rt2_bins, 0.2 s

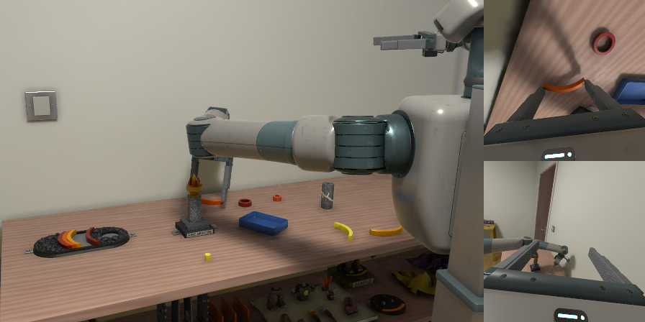R 557 -9 543, 26 96 -7, 96 -26 8, 128. L 674 492 44, -23 14 -96, -50 -86 0, 103. Base. Camera -807 608 552, 96 -15 -25, -15 -99 2

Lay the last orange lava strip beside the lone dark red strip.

0 128 128 128 128 128 128 0 120 155 137 129 128 115 66 128 128 128
